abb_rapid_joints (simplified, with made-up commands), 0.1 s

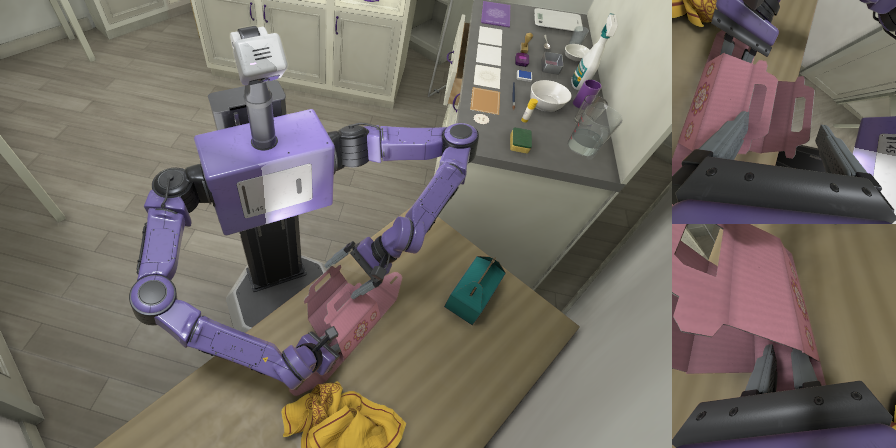R joints 85 25 78 77 116 73 -103, 496 26 840, -32 64 -70, 89 45 0, 24. L joints 113 65 70 124 116 64 -26, 392 88 976, -11 -70 -71, -77 -40 51, 94. Torso joints 682. Base. Camera 867 -152 1916, -55 24 -80, 37 93 3
T_ROB_R: MoveAbsJ [85.3,25.5,78.1,77.4,115.6,72.6,-102.9], v10, fine, tool0;
T_ROB_R: g_MoveTo 23.7;
T_ROB_L: MoveAbsJ [113.0,65.2,69.8,124.4,116.2,63.6,-25.7], v10, fine, tool0;
T_ROB_L: g_MoveTo 93.9;
Set_torso [682.2];
Set_base [0.0,0.0,0.0];

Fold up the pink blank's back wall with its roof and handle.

T_ROB_R: MoveAbsJ [85.0,25.1,77.8,76.9,115.3,72.4,-102.8], v40, fine, tool0;
T_ROB_R: g_MoveTo 23.8;
T_ROB_L: MoveAbsJ [116.8,65.6,68.0,129.9,106.5,59.7,-19.1], v300, fine, tool0;
T_ROB_L: g_MoveTo 94.0;
